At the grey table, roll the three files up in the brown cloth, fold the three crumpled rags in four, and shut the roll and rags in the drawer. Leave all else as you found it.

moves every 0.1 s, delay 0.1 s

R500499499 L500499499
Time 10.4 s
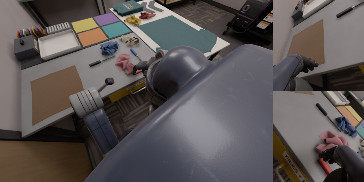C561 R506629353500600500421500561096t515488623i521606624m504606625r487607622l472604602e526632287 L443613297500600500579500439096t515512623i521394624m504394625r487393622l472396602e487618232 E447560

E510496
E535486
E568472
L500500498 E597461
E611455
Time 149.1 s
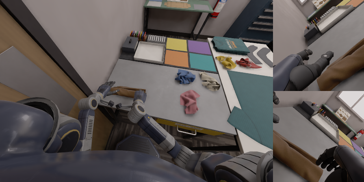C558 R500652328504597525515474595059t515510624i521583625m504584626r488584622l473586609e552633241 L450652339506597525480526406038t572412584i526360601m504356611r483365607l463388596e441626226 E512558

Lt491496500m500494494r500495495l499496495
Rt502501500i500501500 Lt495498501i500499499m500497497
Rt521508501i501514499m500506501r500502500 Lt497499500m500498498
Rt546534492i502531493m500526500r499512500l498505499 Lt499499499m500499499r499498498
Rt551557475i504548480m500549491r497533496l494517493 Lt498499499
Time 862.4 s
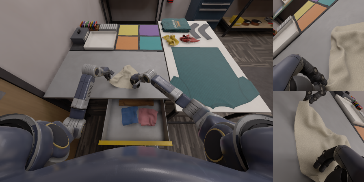C560 R496665359500600500431500573036t515521624i524572625m506572625r490540566l479539560e572616288 L442650366500600500491500400000t515459625i525450626m507450625r490457556l478458551e420624269 E500560

R501502499
hold
hold
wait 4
Rt500504500i500495500m500495500
hold
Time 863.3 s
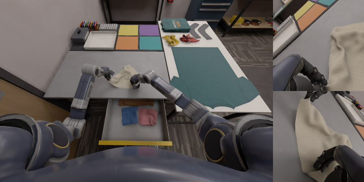C560 R496666359500600500431500573035t515522624i524572625m506572625r490540566l479539560e571616287 L442650366500600500491500400000t515459625i525450626m507450625r490457556l478458551e420624269 E500560

Rt500504500i500495500m500495500
Rt500504500i500495500m500495500
Ri500495500m500495500
Rt500503500i500495500m500495500
Rt500504500i500495500m500495500
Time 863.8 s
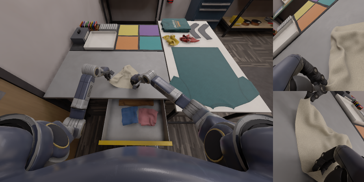C560 R496666359500600500431500573020t515528624i524563625m506563625r490540566l479539560e571616287 L442650366500600500491500400000t515459625i525450626m507450625r490457556l478458551e420624269 E500560

Rt500504500i500495500m500495500
Rt500504500i500494500m500495500
Rt500504500i500494500m500495500
Rt500504500i500494500m500495500
Rt500504500i499495500m500495500
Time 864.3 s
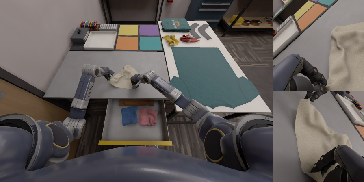C560 R496666359500600500431500573006t515534624i524554626m506555626r490540566l479539560e571616287 L442650366500600500491500400000t515459625i525450626m507450625r490457556l478458551e420624269 E500560

Rt500504500
Rt500504500i500496499m500495500
Rt500504500i500495499m500495500
Rt500505500
Rt500507500
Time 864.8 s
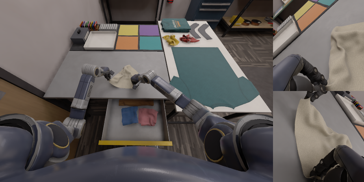C560 R496666359500600500431500573000t515536625i524549625m507549627r490540566l479539560e571616287 L442650366500600500491500400000t515459625i525450626m507450625r490457556l478458551e420624269 E500560

Rt500510497i498496499m499494497r500500499l500500499
Rt501519493i497492497m499490494r500500497l500500497
Rt502526488i495487494m498486491l501500497
Rt503527489i496488495r500500497
Rr500500497l501501498
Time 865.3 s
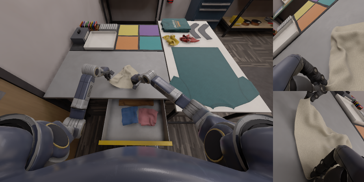C560 R496666359500600500431500573000t515538625i522548625m507549626r490540564l479539557e571616287 L442650366500600500491500400000t515459625i525450626m507450625r490457556l478458551e420624269 E500560

Rt503526489r500500497l500500498
Rr500500497l500500498
Rr500500497l500500498
Rl500501498
Rr500501498l500501498
Rl500501498
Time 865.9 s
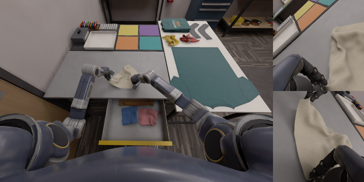C560 R496666359500600500431500573000t515538625i525546624m507549626r491540559l479540553e571616287 L442650366500600500491500400000t515459625i525450626m507450625r490457556l478458551e420624269 E500560

Rr499501498
Rl500501499
Rr500501499
Rr500502499
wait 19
R500498499
R500497499 L500498499
R501495499500501500500 L500497498
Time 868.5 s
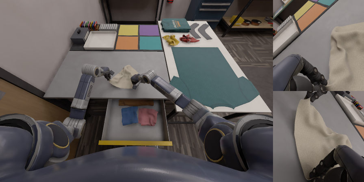C560 R496666359500600500431500573000t515538625i525546624m507549626r490543556l478542551e571616287 L442649366500600500491500400000t515459625i525450626m507450625r490457556l478458551e420624269 E500560

R501493499 L500496498
R501491499500502500500 L501496498
R501489499 L501495498
R501489499500502500500 L500495498
R501489499500503500500 L500495498
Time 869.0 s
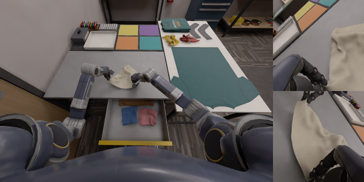C560 R496661359500600500433500575000t515538625i525546624m507549626r490543556l478542551e572616287 L443648366500600500491500400000t515459625i525450626m507450625r490457556l478458551e420624270 E500560

R501489499500503501500 L501494498
R502488499500503501500e503497502 L501493497501501500500
R503486498500504502500e504498501 L501492496
R504484497500505503500e504500498 L501491495501500500500
R505482497499506504500 L501488495502499500500
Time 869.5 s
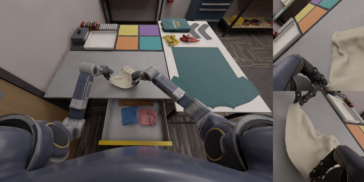C560 R497655358498600500439498579000t515538625i525546624m507549626r490543556l478542551e573615288 L443644364500600501490501401000t515459625i525450626m507450625r490457556l478458551e419624269 E500560

R506481497499506505500 L501487494502500500500
R505481497499506505500 L502487493502500500500
R506481497499506504500 L502488493502500500500
R506481497499506505500 L501488494502500500500
R505481497499507505500 L501487494503500499500e497499499
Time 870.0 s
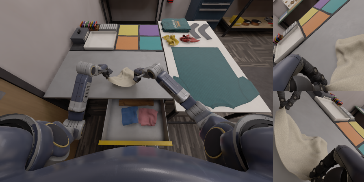C560 R500644357489599499449495586000t515538625i525546624m507549626r490543556l478542551e575616285 L443638362500600505491505401000t515459625i525450626m507450625r490457556l478458551e420625268 E500560

R505481497499507505500 L502487494
R505481497500506505500 L502487494502500500500
R506481496500506505500 L502487494502500500500
R506481496500507505500 L502486493503500500500
R506482494500507504500 L502486491503500500500
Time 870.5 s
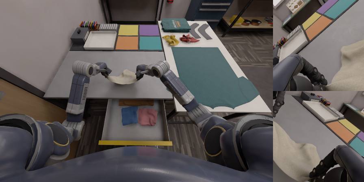C560 R502634356479598501461491592000t515538625i525546624m507549626r490543556l478542551e576618282 L444631359501600510491510401000t515459625i525450626m507450625r490457556l478458551e419625267 E500560

R506482493500506504500 L502486490502500500500
R506482492500506505500e503501495 L503485490502500500500
R506482492501507505500e503502494 L503484490503499500500
R506483491501507505500 L503484489503499500500
R505483491501506505500 L502484489502500500500
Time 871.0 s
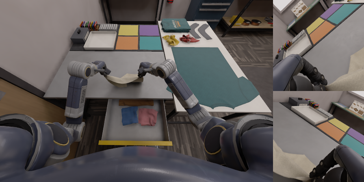C560 R505624352470595505474487596000t515538625i525546624m507549626r490543556l478542551e576619279 L446622354501599515491515402000t515459625i525450626m507450625r490457556l478458551e420626266 E500560

R505482492501506505500 L502485489502500499500
R505483492501507505500 L502485490503499499500
R505485492501506504500 L502486491
R505487493501505503500 L503488492502500500500
R504490495500503502500 L502492494
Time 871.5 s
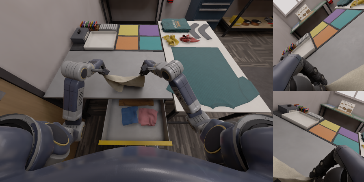C560 R507615349463592511487483598000t516538625i525546624m507549626r490543556l478542551e575622276 L447614349502598519492519402000t515459625i525450626m507450625r490457556l478458551e420626266 E500560

R502494497500502502500 L501495496501500500500
R500497498
L500499498
hold
hold
hold
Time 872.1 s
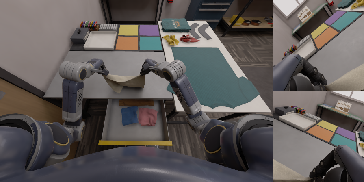C560 R508613348461591512490483598000t516538625i525546624m507549626r490543556l478542551e575622275 L447613348502598521492521402000t515459625i525450626m507450625r490457556l478458551e420626266 E500560

hold
R501499499 L500499499
R501495499e502494501 L500495499e497494501
R500488499e502487501 L500488499e497487501
R500480499e501481502 L500480499e498481502
R500475499e501478504 L501475499e497477505
R500474499e501477505 L501474499e497477506
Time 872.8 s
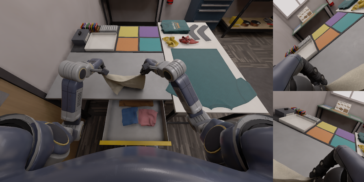C560 R508612348461591512490483598000t516538625i525546624m507549626r490543556l478542551e576622276 L447612348502598521492521402000t515459625i525450626m507450625r490457556l478458551e419626266 E500560

R500478499e500479502 L500478499e499479503
R500480499e500480500 L500480499e500480501
R500480499e500480499 L500480499e500480500
R501480498e500480499 L501480499e501480500
R501481498e500481499 L501481499e501481499
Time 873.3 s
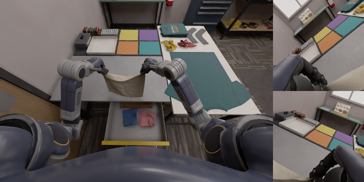C560 R508611348461591512490483598000t516538625i525546624m507549626r490543556l478542551e576622277 L447611348502598521492521402000t515459625i525450626m507450625r490457556l478458551e418625268 E500560

R500485499e499483496 L500485499e502483496
R500492499e499489495 L500492499e503489494
hold
hold
hold
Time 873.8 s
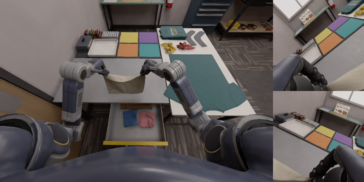C560 R508613348461591512490483598000t516538625i525546624m507549626r490543556l478542551e575622275 L447613348502598521492521402000t515459625i525450626m507450625r490457556l478458551e419625266 E500560

L500498499
hold
hold
R500499499
hold
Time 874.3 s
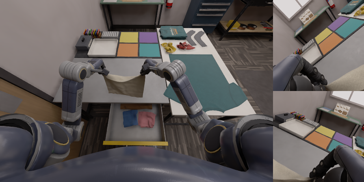C560 R508613348461591512490483598000t516538625i525546624m507549626r490543556l478542551e575622275 L447612348502598521492521402000t515459625i525450626m507450625r490457556l478458551e419625266 E500560

hold
hold
hold
hold
hold
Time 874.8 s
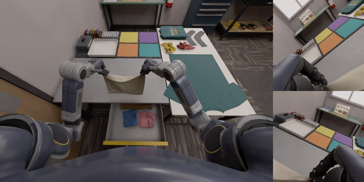C560 R508613348461591512490483598000t516538625i525546624m507549626r490543556l478542551e575622275 L447612348502598521492521402000t515459625i525450626m507450625r490457556l478458551e419625266 E500560

hold
hold
hold
hold
hold
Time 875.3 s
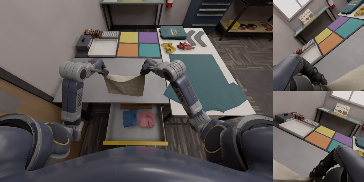C560 R508613348461591512490483598000t516538625i525546624m507549626r490543556l478542551e575622275 L447612348502598521492521402000t515459625i525450626m507450625r490457556l478458551e419625266 E500560

hold
hold
hold
hold
hold
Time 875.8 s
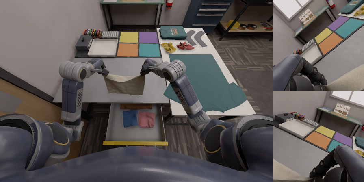C560 R508613348461591512490483598000t516538625i525546624m507549626r490543556l478542551e575622275 L447612348502598521492521402000t515459625i525450626m507450625r490457556l478458551e419625266 E500560

hold
hold
hold
hold
hold
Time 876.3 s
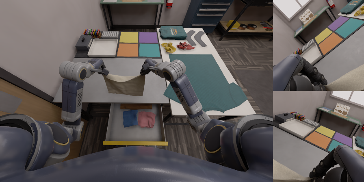C560 R508613348461591512490483598000t516538625i525546624m507549626r490543556l478542551e575622275 L447612348502598521492521402000t515459625i525450626m507450625r490457556l478458551e419625266 E500560

R501500498 L500502498
R501501498 L500504498
R501503497 L500507497
R501504497 L500511497499499500500
R501505496 L499515496
R501506496 L498517495499499501500
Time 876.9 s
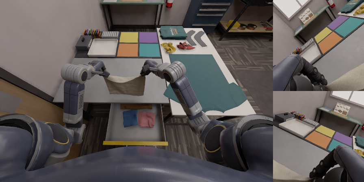C560 R508614347461591512490483598000t516538625i525546624m507549626r490543556l478542551e575623273 L447616348502598520493520402000t515459625i525450626m507450625r490457556l478458551e421627263 E500560

R501506496 L499517495
R502506496 L499517496499500500500
R502507497 L499517498499500500500
R501508500 L499515501
R500509504 L500514504499499500500
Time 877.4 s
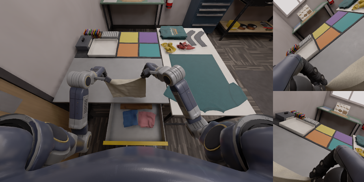C560 R509618346461591512490483598000t516538625i525546624m507549626r490543556l478542551e573625268 L446626346501598518494518402000t515459625i525450626m507450625r490457556l478458551e429631254 E500560

R501510508 L500513507
R501511511 L500512510
R500511512 L500512512
R500511512 L500511513
R500511513 L500511513
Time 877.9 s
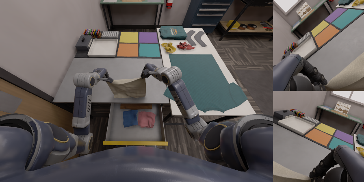C560 R509624351461591512490483598000t516538625i525546624m507549626r490543556l478542551e573626267 L446634351501599517494517402000t515459625i525450626m507450625r490457556l478458551e430631254 E500560

R500511513 L500511512
R501511513 L500510512
R501510513 L500510513
R500510513e504496507 L500511513
R500510513 L500511513
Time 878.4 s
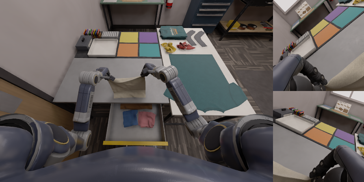C560 R509630359461591512490483598000t516538625i525546624m507549626r490543556l478542551e573625270 L446640359501599517494517402000t515459625i525450626m507450625r490457556l478458551e428630257 E500560

R500510513 L500510512
R500510513 L500510512
R501510513 L500510513e492496509
R500510513 L500510513e492495510
R500510513 L500510512e494496509
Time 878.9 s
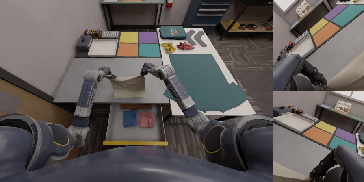C560 R509637367461591512490483598000t516538625i525546624m507549626r490543556l478542551e574623274 L446646366501599517494517402000t515459625i525450626m507450625r490457556l478458551e424628262 E500560

R500510513 L500510512
R500510514 L500510513
R501510514 L500509513
R501510513 L500509513
R500509513 L500510513
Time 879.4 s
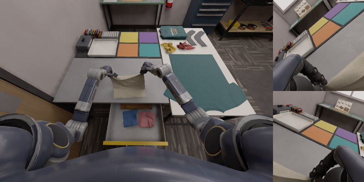C560 R509643375461591512490483598000t516538625i525546624m507549626r490543556l478542551e574620279 L446652374501599517494517402000t515459625i525450626m507450625r490457556l478458551e422626267 E500560

R500509514 L500510512
R501510514 L500509512
R500509514 L500509513
R500509514 L500510513
R500509513 L500509513
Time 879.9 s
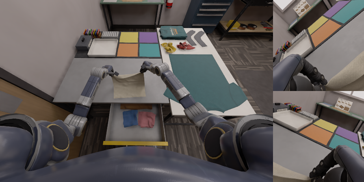C560 R509649383461591512490483598000t516538625i525546624m507549626r490543556l478542551e573617284 L446658382501599517494517402000t515459625i525450626m507450625r490457556l478458551e421623273 E500560

R500509511 L500508511
R501507510 L500507509
R501504507 L500505506
R500502503 L500502503
R500501501 L500501500
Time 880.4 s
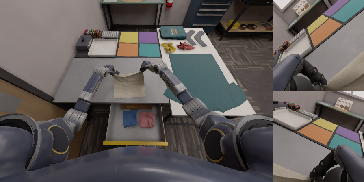C560 R509653390461591512490483598000t516538625i525546624m507549626r490543556l478542551e571615289 L446663388501599517494517402000t515459625i525450626m507450625r490457556l478458551e421621278 E500560

hold
L500499499
hold
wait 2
R501499497 L501499497
R501500495501500499500e503499500 L501500495
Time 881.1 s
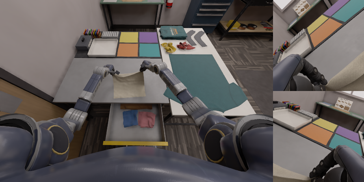C560 R509654390461591512490483598000t516538625i525546624m507549626r490543556l478542551e571615289 L446663388501599517494517402000t515459625i525450626m507450625r490457556l478458551e421621279 E500560

R501502492501499498500 L501501492499499500500
R502502490500498498500 L502501490497498500500
R502503487500498498500 L502501488497498500500
R502504486500498498500 L502502486497498500500
R502505485500498498500 L502503485497498500500
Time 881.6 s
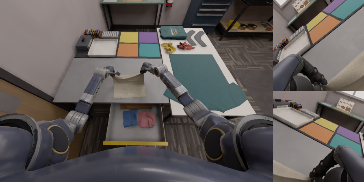C560 R510656385464593512487482598000t516538625i525546624m507549626r490543556l478542551e573616286 L446665383500599513497513401000t515459625i525450626m507450625r490457556l478458551e422622276 E500560

R502504485501498497500 L502503486497499501500
R502505486501497497500 L502503486496499501500
R502506486500497498500 L502503487496498500500
R503506487501497498500 L502504488496498500500e498501498
R502506486502497498500 L502504488496499500500
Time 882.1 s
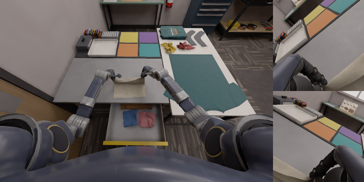C560 R511659378468594511482482597000t515538625i525546624m507549626r490543556l478542551e574620280 L448667376500600507500507400000t515459625i525450626m507450625r490457556l478458551e424625272 E500560

R502507486501497498500 L501503488496499500500
R502507487501496498500 L502504488496499500500
R502507487501496498500 L501504489496499500500
R502507487502497498500 L502504489496499500500
R502507487502497498500 L502504489497499500500
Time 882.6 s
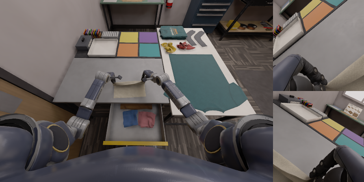C560 R513663371471595512475480595000t515538625i525546624m507549626r490543556l478542551e574623273 L448669370500600499502499400000t515459625i525450626m507450625r490457556l478458551e424626270 E500560

R502507487501497498500 L501505488497500500500
R502508487502496498500e503502490 L501505489496500500500
R502509487502496498500 L502505490496499499500
R502509488502496498500 L502505490496499499500
R501509488502496498500 L501505491496499500500
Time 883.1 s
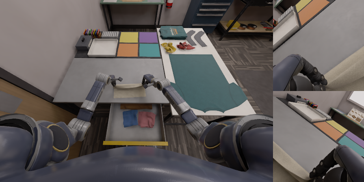C560 R514668364474595514467478592000t515538625i525546624m507549626r490543556l478542551e574625266 L449672364500600492503492400000t515459625i525450626m507450625r490457556l478458551e425627268 E500560

R502509488502496499500 L501505491497500500500
R502509488502496499500 L501505491497500500500
R502509489502496498500 L501505491496499500500
R501510488502496498500 L502506491496499500500
R502510488503496498500 L502506491496499500500
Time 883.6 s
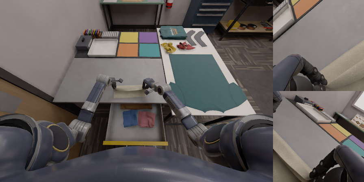C560 R515673359475596516460475588000t515538625i525546624m507549626r490543556l478542551e574627259 L450675359500599485504485401000t515459625i525449626m507450625r490457556l478458551e426627267 E500560

R502510488503496498500 L501506490496500500500
R502509488503495498500 L501506490496500500500
R502509489503494498500e508497496 L501506492496499500500
R501509490503495498500e509497497 L501505493496499500500
R502508491502496498500 L501504494496499500500
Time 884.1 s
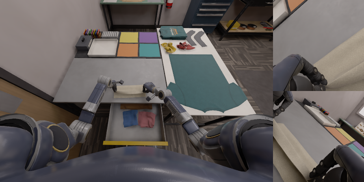C560 R515679353477595519451472582000t515538625i525546624m507549626r490543556l478542551e575628254 L450679355501597478505478403000t515458625i525449626m507450625r490457556l478458551e426628266 E500560

R501505493501497499500 L500503495
R500503496501498499500 L500501497499500500500
R500501497 L500500498
hold
R500499499
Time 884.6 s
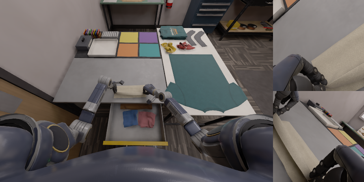C560 R516681351479596520447471580000t515538625i525546624m507549626r490543556l478542551e577627253 L451680353501597474506474404000t515458625i525449626m507450625r490457556l478458551e427628266 E500560

hold
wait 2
R500500499 L500501499
R501502499501500500500 L500503499
R501504498 L500505499501500500500
R501506498501499500500 L500506499
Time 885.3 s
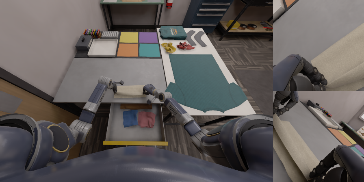C560 R516682351478595521447470580000t515538625i525546624m507549626r490543556l478542551e577627253 L451681353501597475506475403000t515458625i525449626m507450625r490457556l478458551e427628266 E500560

R501507498 L500507499501500500500
R502506498501499499500 L501507499
R501506498 L500507499501501500500
R501506498501499499500 L500507499
R501506498 L500506499501500500500
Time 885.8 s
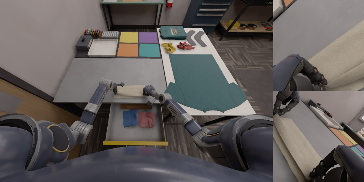C560 R516686350479595522446470578000t515538625i525546624m507549626r490543556l478542551e579626254 L451686353501597476505476403000t515458625i525449626m507450625r490457556l478458551e427628265 E500560

R501506499501500500500 L500506499501500500500
R501505498501500500500 L500505499
R501503498 L500504499501500500500
hold
hold
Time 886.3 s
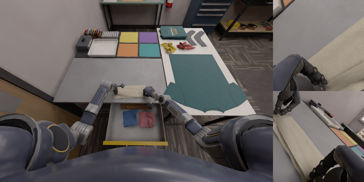C560 R516688350479595523445469578000t515538625i525546624m507549626r490543556l478542551e580625255 L451689353501597477505477403000t515458625i525449626m507450625r490457556l478458551e428629264 E500560

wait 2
R501499499500500499500i495491496m498487493 L499499498501500500500t502476489i495513494
R501499499499500498500t502518493i497497498m499494495r500499502l500499501 L499499497502501500500t501485493i497507497m498504496r500501502l500501501
R500499498498500498500t501502498i501508501m500506499r500499503l501498505 L499500496504501500500t500502498i499493500m499492499r500501503l501502505
R500500498497499498500t501492500i501515502m500515500r500498508 L499501496505501500500t500514500i499486500m500484500r500502508l500501506
R500500498497500498500t501490499i501517501m499514499r500499505l501499506 L500500496505502500500t499517500i499486499m500484501r500501505l501501507
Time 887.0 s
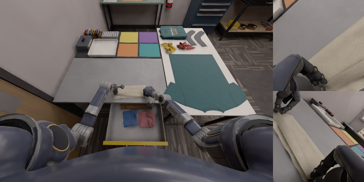C560 R517688350481596522444471578000t514538625i523548625m507552626r490542558l478540553e579626254 L451689352501598481504481402000t516459624i525447626m506447624r490458558l478460552e429629261 E500560

R500499498497500497500t500490500i500514500m500510500l500499504 L500500495505502500500i499488500
R500499498497500497500t500496500i500506499m500503500r500500502 L500500495505501500500t500505500i499495500m500497500r500500502
R501500497497500497500 L500499496505501500500
R500500497497500497500r500500502l500500501 L500499496505501500500r500500502
R500499498497500498500r500500502 L500500495505502500500
